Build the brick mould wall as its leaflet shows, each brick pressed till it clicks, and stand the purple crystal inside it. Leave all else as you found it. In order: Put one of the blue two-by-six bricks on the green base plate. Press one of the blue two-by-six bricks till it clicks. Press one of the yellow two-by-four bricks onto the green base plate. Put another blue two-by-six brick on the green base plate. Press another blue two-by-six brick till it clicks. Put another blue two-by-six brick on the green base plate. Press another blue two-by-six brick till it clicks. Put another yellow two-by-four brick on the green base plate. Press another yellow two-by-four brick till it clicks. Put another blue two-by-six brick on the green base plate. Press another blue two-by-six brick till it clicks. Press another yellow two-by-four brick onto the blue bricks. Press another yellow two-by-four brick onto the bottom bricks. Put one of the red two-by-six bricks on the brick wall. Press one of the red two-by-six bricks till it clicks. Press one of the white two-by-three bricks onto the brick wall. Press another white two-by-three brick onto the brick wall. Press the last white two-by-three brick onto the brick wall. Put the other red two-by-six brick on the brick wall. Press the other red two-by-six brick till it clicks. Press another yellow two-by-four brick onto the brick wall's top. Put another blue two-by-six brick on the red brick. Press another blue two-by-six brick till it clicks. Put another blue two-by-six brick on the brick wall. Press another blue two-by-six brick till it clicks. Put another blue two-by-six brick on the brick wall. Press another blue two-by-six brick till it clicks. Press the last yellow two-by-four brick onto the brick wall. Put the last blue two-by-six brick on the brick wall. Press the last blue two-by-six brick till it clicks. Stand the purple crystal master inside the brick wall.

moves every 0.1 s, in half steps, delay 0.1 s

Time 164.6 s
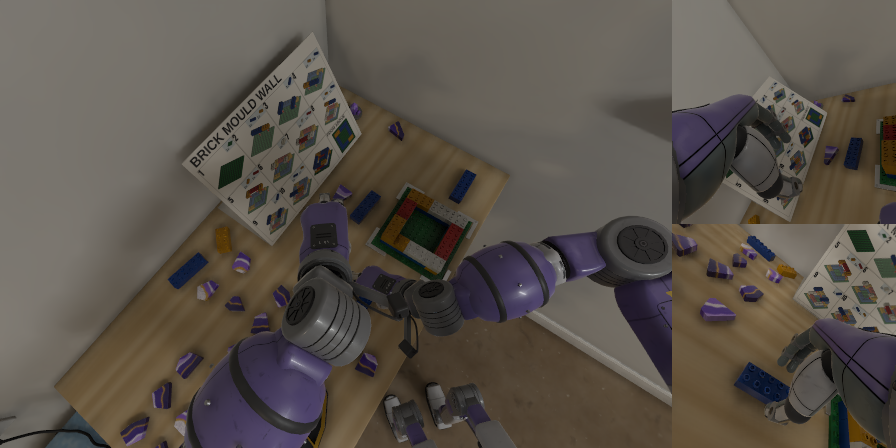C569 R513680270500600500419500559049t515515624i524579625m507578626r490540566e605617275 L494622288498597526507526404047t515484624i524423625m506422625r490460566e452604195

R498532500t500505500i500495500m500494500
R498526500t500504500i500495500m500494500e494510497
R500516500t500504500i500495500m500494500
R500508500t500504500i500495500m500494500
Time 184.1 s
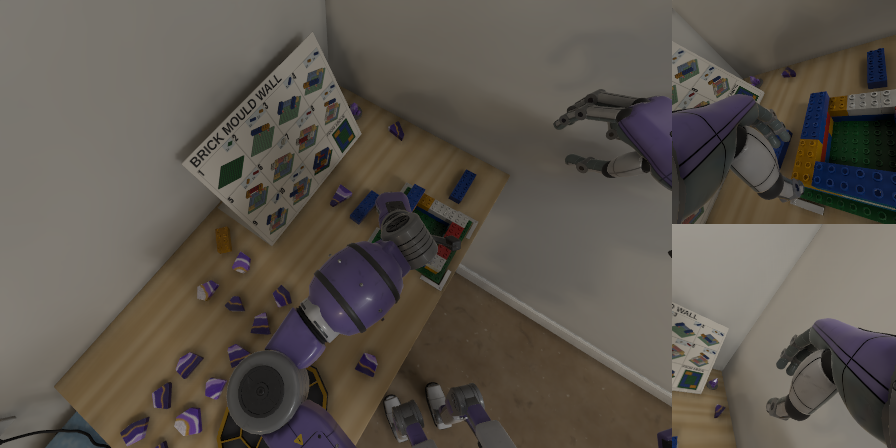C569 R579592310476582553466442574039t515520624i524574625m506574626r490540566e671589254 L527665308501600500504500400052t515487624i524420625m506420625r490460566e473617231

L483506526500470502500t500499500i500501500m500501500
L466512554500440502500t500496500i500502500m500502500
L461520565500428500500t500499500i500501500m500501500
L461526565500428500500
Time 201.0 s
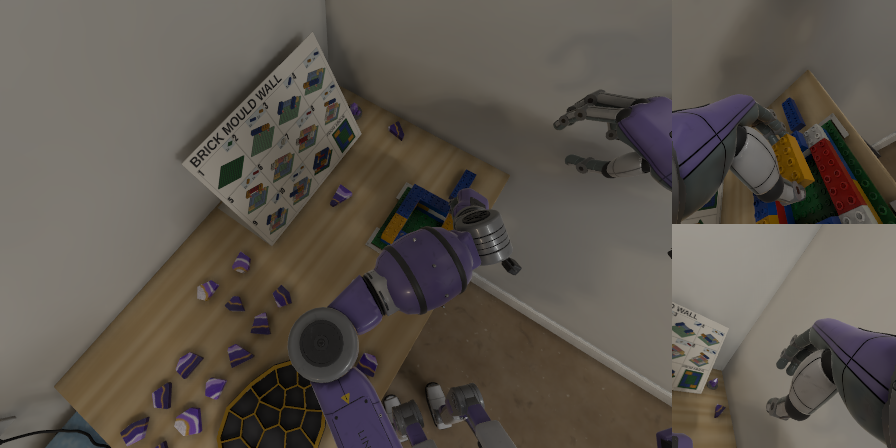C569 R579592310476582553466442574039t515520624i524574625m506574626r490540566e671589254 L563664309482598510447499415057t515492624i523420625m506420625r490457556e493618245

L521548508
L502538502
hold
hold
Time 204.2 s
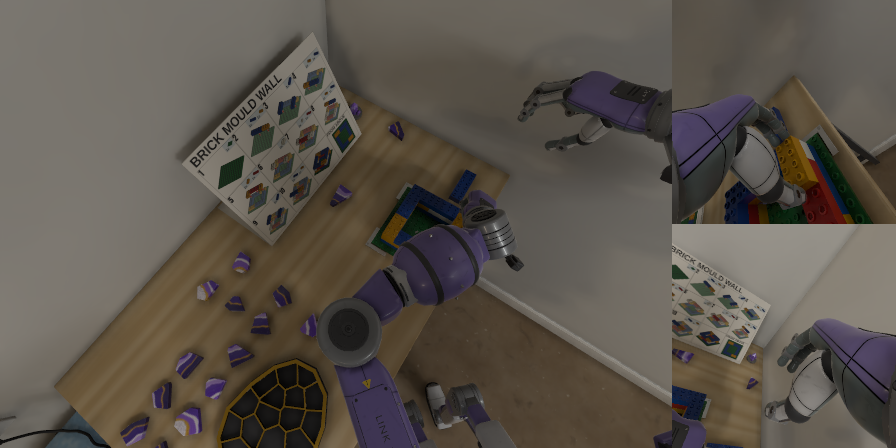C569 R581609327481596522437471572049t515515624i524579625m506579626r490540566e666593260 L570672312483598512443500418062t515495624i523417625m506417625r490457556e500624247

R502612552482474482500e456534535 L475388493502494498500t500506500i500492500m500492500r500501505
R501614544486480483500e460536533 L456384485502490496500t500503500r500502506
R502620538490482483500 L435390479501484492500r500502506
R502622532492484487500 L419400475503480490500t500499500r500501505
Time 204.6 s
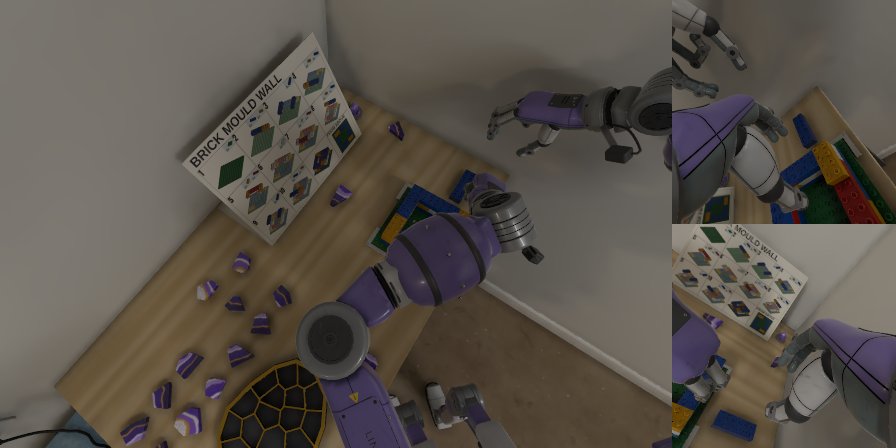C569 R581633337491599506422489561049t515515624i524579625m506579626r490540566e657599267 L563649310485598512448503415075t515500624i523409625m506410625r490459561e495613246

R499616526495488491500 L408414472503478490500t500499500e428460454
R500618520495492493500 L400424469505474489500
R502620514497494492500 L391428464507472489500r500500501
R501608510497494494500e479544507 L385442463507472489500t501499500
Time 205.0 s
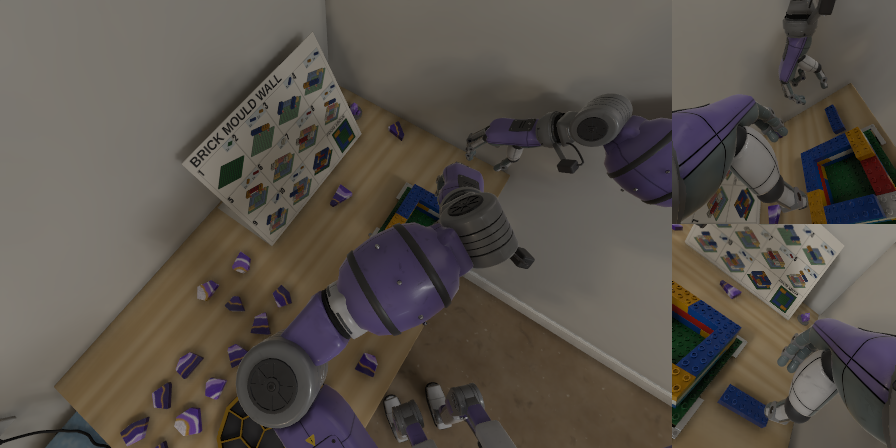C569 R582659342498600501416498555049t515515624i524579625m506579626r490540566e649610272 L544631303491599514464510407075t514499624i523409625m506409625r490460565e479605237

R501592506e482536504 L381450463507472489500
R498572502 L381460461507470489500
R500556502 L377468460509468489500
R500530500 L383482461509470489500
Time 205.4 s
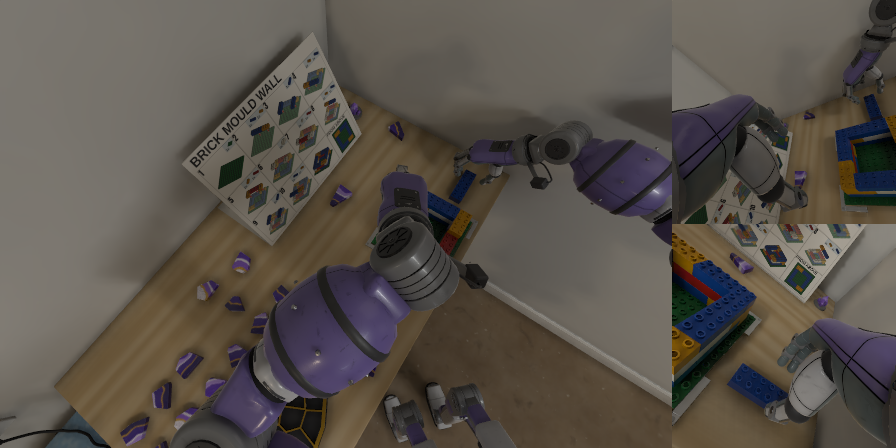C569 R582678343500600500415500553049t515515624i524579625m506579626r490540566e645620273 L515620294496598520488519403074t515498624i523409625m506409625r490460566e461604215

R500510500 L387492465509472491500e453512409
L412510472507478493500e465512420
L437522479506484495500
L464518488
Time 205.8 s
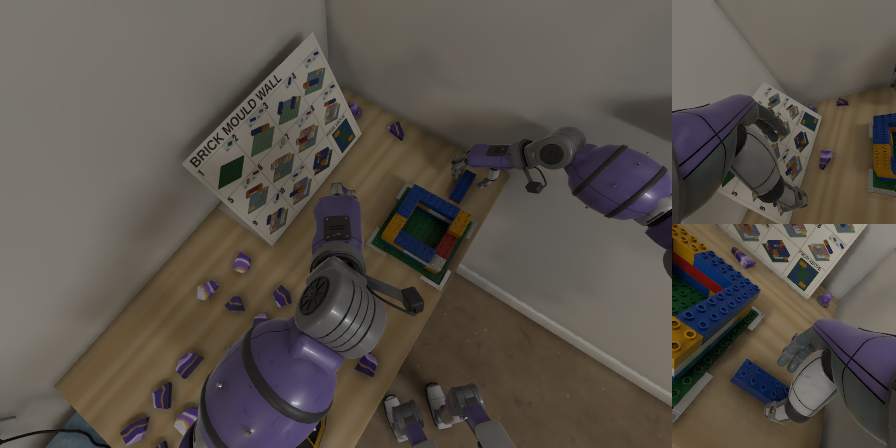C569 R582680343500600500415500553049t515515624i524579625m506579626r490540566e645621273 L497620289498597525505525403074t515498624i523409625m506409625r490460566e454606201

hold
hold
hold
hold
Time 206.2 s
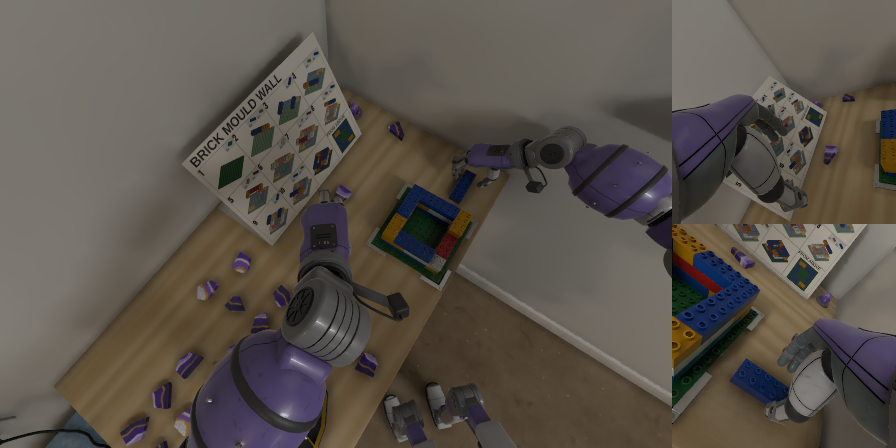C569 R582680343500600500415500553049t515515624i524579625m506579626r490540566e645621273 L494622288498597525507525404074t515498624i523409625m506409625r490460566e452608196

hold
hold
R500498500
hold
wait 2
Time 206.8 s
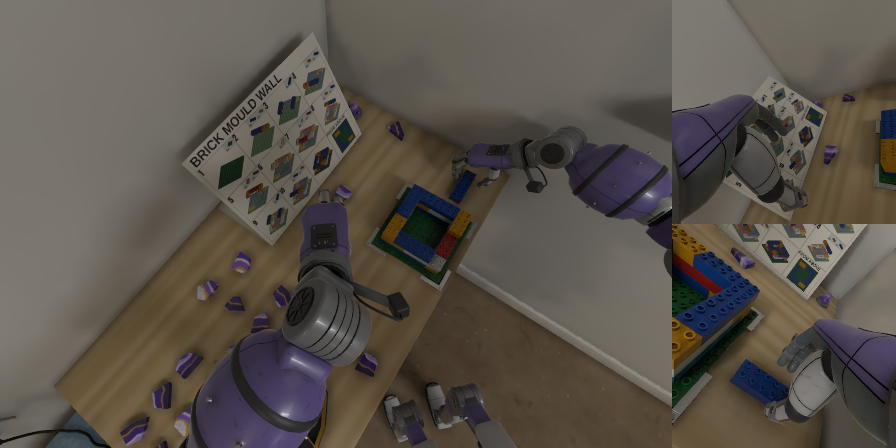C569 R582679343500600500415500553049t515515624i524579625m506579626r490540566e645621273 L494622288498597525507525404074t515498624i523409625m506409625r490460566e452608197

R498516500500506500500t500506500i500495500m500494500
R498532500500510500500
R498536500500508500500t500506500i500495500m500494500
R498526500t500504500i500496500m500494500
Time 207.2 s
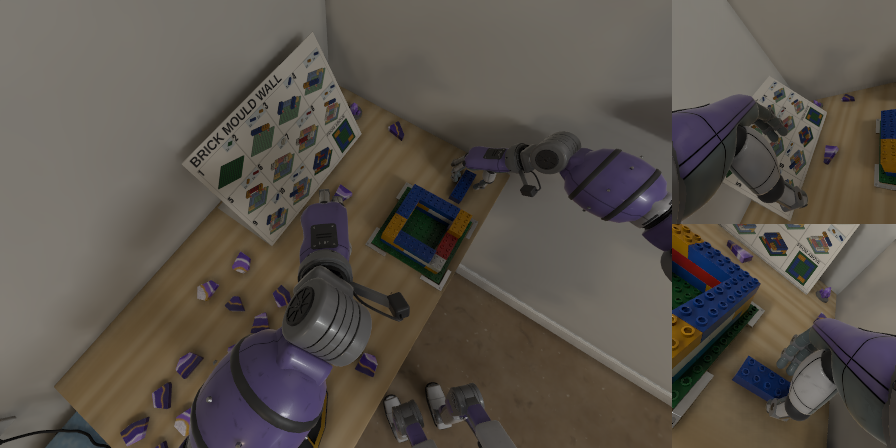C569 R582684343500600500418500557039t515520624i524574625m506574626r490540566e645622272 L494622288498597525507525404074t515498624i523409625m506409625r490460566e452608197

R500516500t500504500i500496500m500494500
R500506500t500504500i500496500m500494500
Rt500504500i500496500m500494500
Rt500499500i500496500m500499499
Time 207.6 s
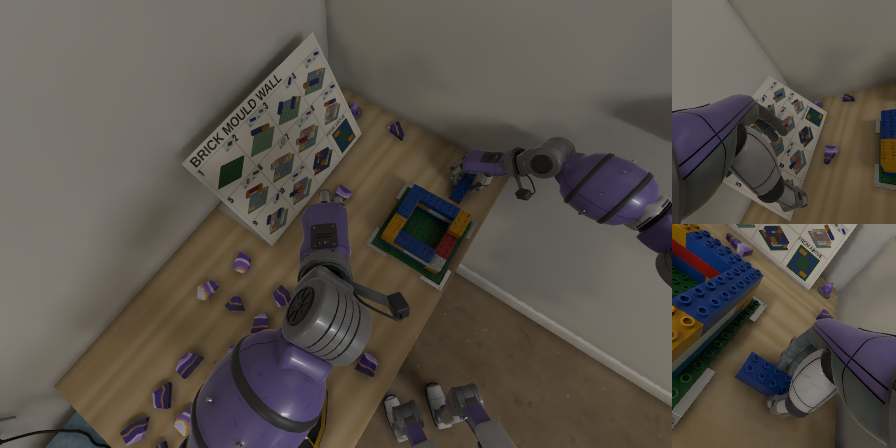C569 R581686343500600500418500557029t515524625i524569625m506567626r490540566e644624272 L494622288498597525507525404074t515498624i523409625m506409625r490460566e452608197

Ri500496500
Rt500503499i500501500m500498499
Rt501518496i499495499m500491498r500500499
Rt503530491i499489497m500485495r500500497
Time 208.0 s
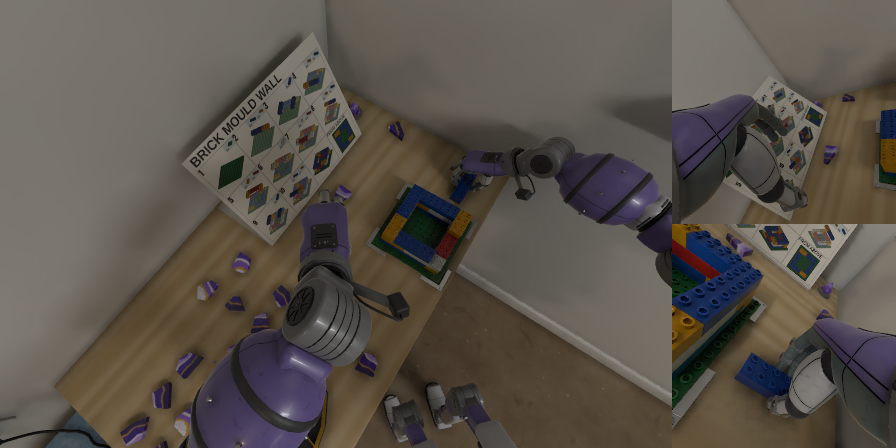C569 R581687343500600500418500557028t515524624i523567625m506567626r490540566e644624272 L494622288498597525507525404074t515498624i523409625m506409625r490460566e452608197

R500496500t504537485i498482494m499481491
R500474500m499481491r500500497
R500446496m499480491r500500497e512464501
R489424477
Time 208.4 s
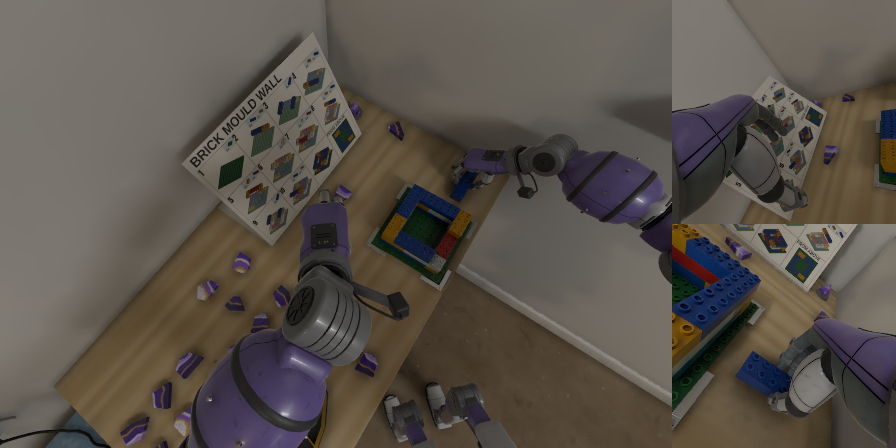C569 R581683343500600500418500557025t516526624i524567625m507566625r490540562e645623272 L494622288498597525507525403074t515498624i523409625m506409625r490460566e452608197

R476416450r500500497
R465428424
R457450404500498498500t503535486r500501497
R451466393
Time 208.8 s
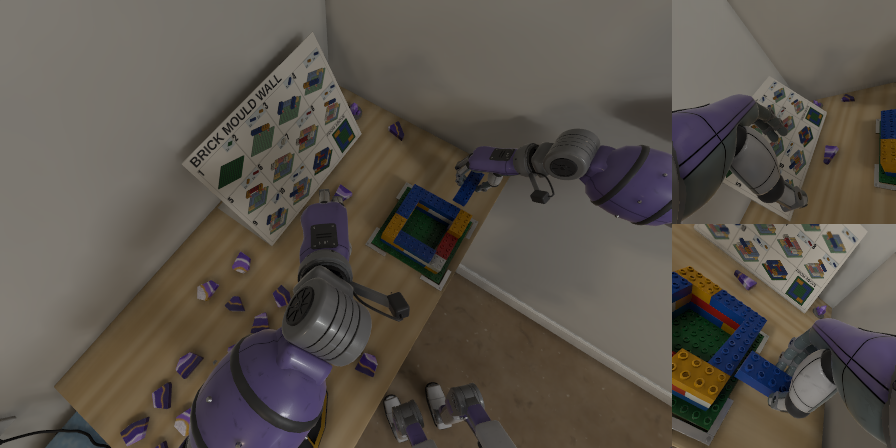C569 R576667331500600501418500557025t516526624i524567625m507566625r490540559e652613271 L494622288498597525507525404074t515498624i523409625m506409625r490460566e452607197

R449476387e515474492
R449492389498498500500r500501499e509480495
R451502393e500490500
R459520408498498502500e489506505
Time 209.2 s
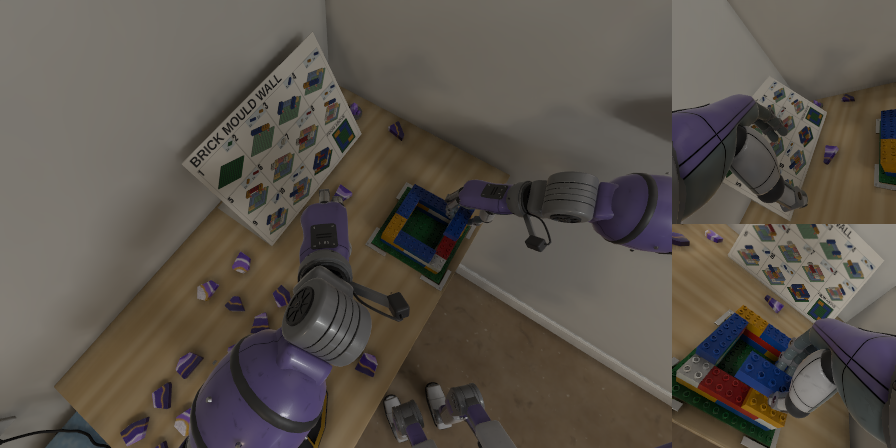C569 R564663304501600501417500556025t516526624i524567625m507566625r490542557e655608269 L494622288498597525507525404074t515498624i523409625m506409625r490460566e452607197

R468534429r500501499e489514505
R481546460
R492544487
R500534498
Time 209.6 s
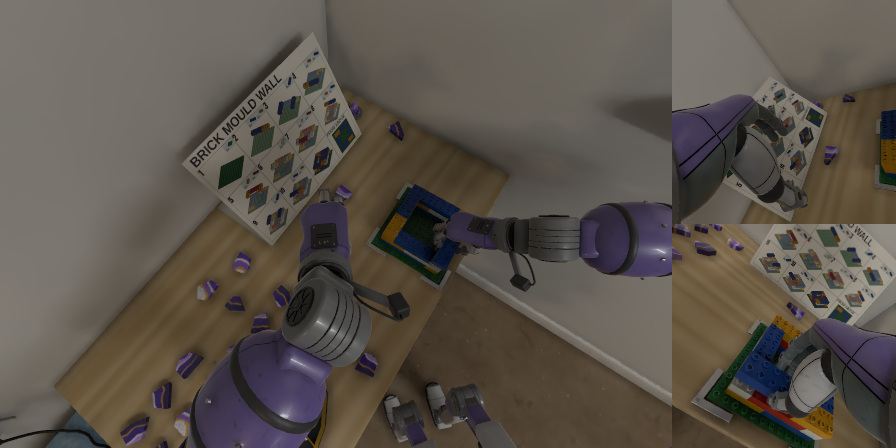C569 R559671295500600501417500556025t516526624i524567625m507566625r490543556e653610270 L494622288498597525507525404074t515498624i523409625m506409625r490460566e452607196

hold
hold
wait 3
R500498502
hold
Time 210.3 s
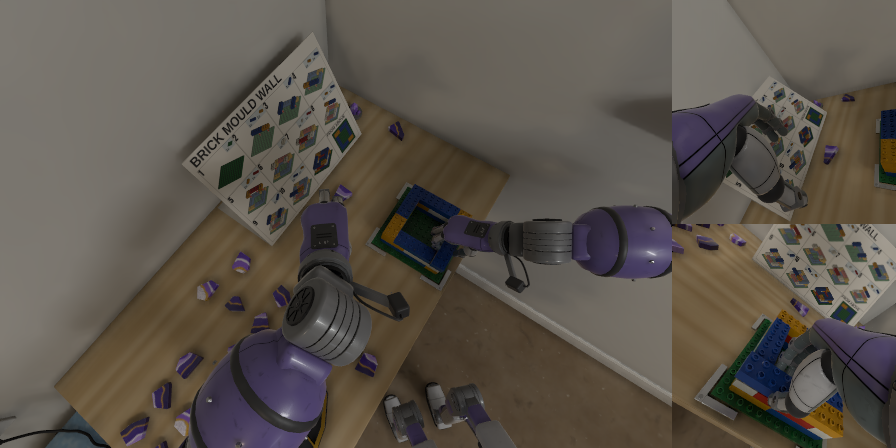C569 R559673295500600500417500556025t516526624i524567625m507566625r490543556e653612270 L494622288498597525507525404074t515498624i523409625m506409625r490460566e452607196

hold
hold
R500502504
R501506508502498500500m498479490
R501506506
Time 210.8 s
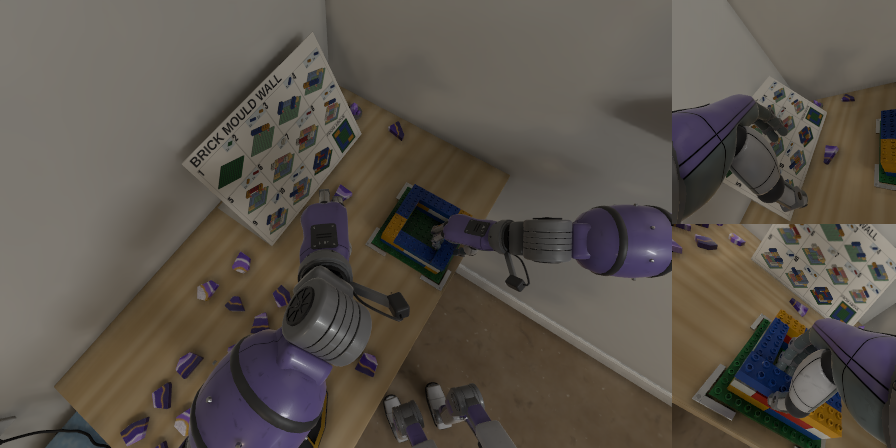C569 R559673296500600501417499556025t516526624i524567625m507566625r490543556e653612270 L494622288498597525507525404074t515498624i523409625m506409625r490460566e452607196

R500506502
R500506500
R500506500
R502512500
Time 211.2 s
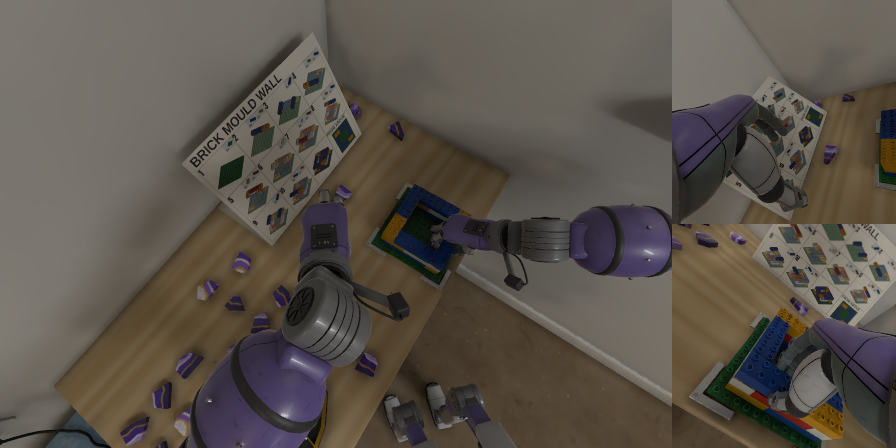C569 R559675296500600501417499555025t516526624i524567625m507566625r490543556e653613270 L494622288498597525507525404074t515498624i523409625m506409625r490460566e452607196

R504516500
R502512500
R502506500
R502504500
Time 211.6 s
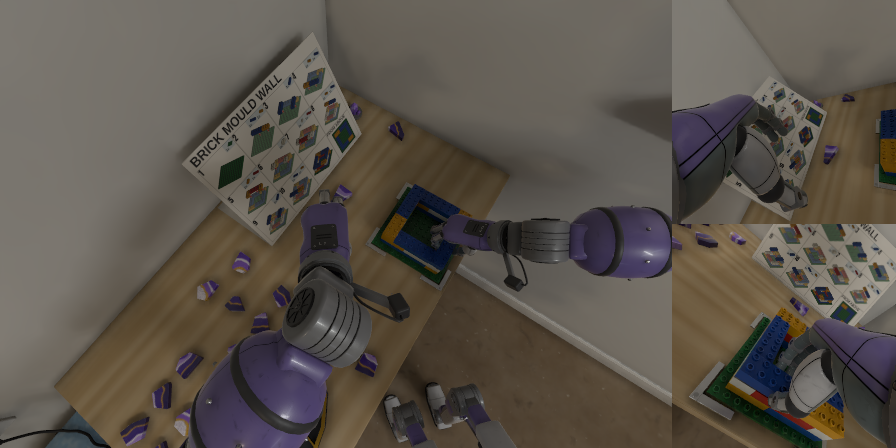C569 R559675296499600502417499555025t516526624i524566625m507566625r490543556e653614270 L494622288498597525507525404074t515498624i523409625m506409625r490460566e452607196

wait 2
R500502500t501519495i499491498m499489496
R500500500t500499500i500499500m500499500
Ri500501500m500501500
R500498500t500499500i500502500m500501500
R502484500t500499500i500502500m500502500 L500500500
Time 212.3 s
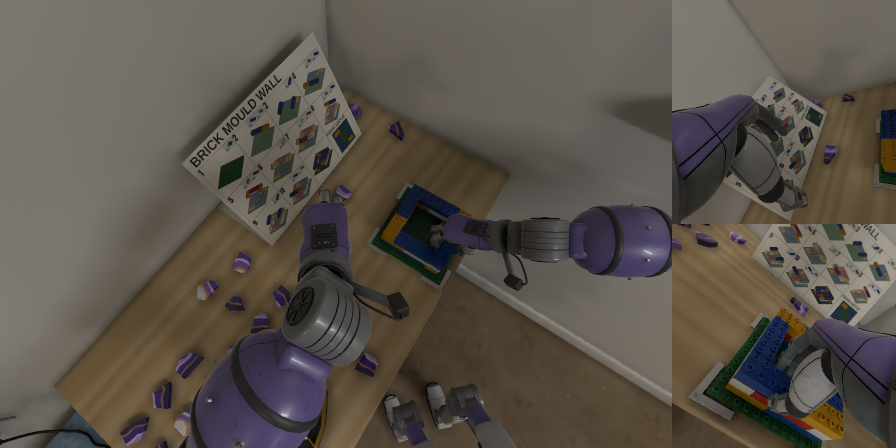C569 R559675296500600501417499555029t516523625i524568625m507567626r490543556e653613270 L494622288498597525507525404074t515498624i523409625m506409625r490460566e452607196

R502468500t500498500i500502500m500502500
R507468493t500494500i500506500m500507500r500499504
R514482484498502500500t499496500i500505500m499505500r500499505
R520494478498504498500t499498500i500502500r500499505
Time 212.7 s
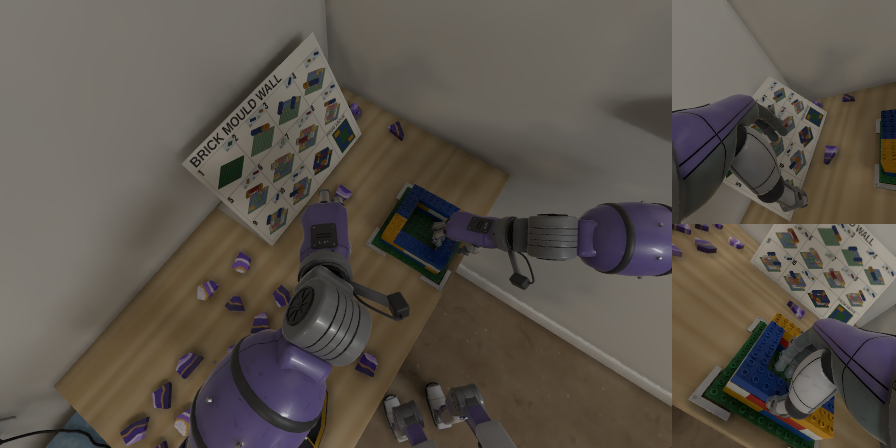C569 R560670296500600501416499555035t516521625i524571625m507571626r490543557e654611269 L494622288498597525507525404074t515498624i523409625m506409625r490460566e452607196

R521502475r500499505e517494492
R514508484t500501500r500499505
R507512493r500499504
R504520500498502498500
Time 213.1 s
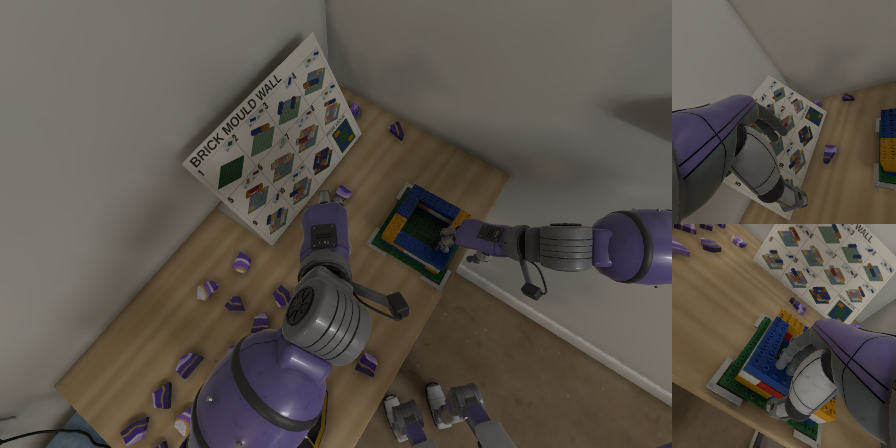C569 R564670291500600501417500556039t515519625i524573625m506574626r490541565e658611268 L494622288498597525507525404074t515498624i523409625m506409625r490460566e452608197

R504532500495502494500
R506540497493500493500i500501500m500501500
R510548497491500491500i500502500m500502501
R510548497i500504501
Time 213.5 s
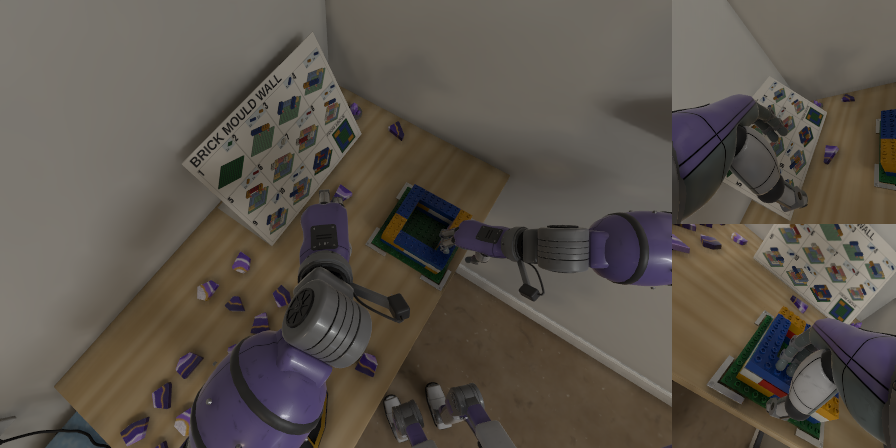C569 R564671291501600500418500557037t515520625i524571625m506572624r490540566e657612268 L494622287498597525507525404074t515498624i523409625m506409625r490460566e452608197

Rm501503503
Ri500505502m501504504
Ri500506502m501505504
Ri500507502m501505504
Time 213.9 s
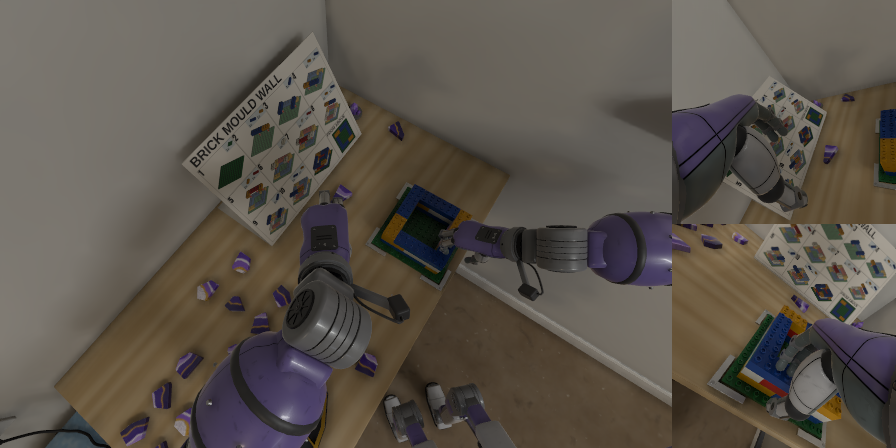C569 R564672291500600500418500557036t515520625i524570624m506571623r490540566e658612268 L494622287498597525507525404074t515498624i523409625m506409625r490460566e452608197

Rm501506505
R510540497493502491500t500498500i499511502m501509505
R506522497495500494500t500492500i499518501m501517504
R500500502498500498500t500489500i499523500m501522504
R493486511i499524499m501522503
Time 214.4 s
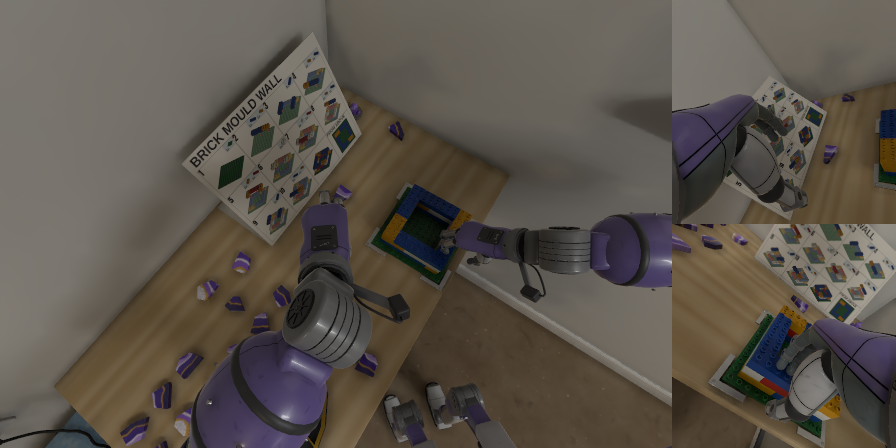C569 R565672291500600500418500557046t515515625i523576625m506576625r490540566e658612267 L495622287498597525507525404074t515498624i523409625m506409625r490460566e452608197

R484476522500500498500i500522499m500521501e483478508
R480472533i501503500m499506499
R482470538i501491501m499493499
R491482525i501489501m500490499
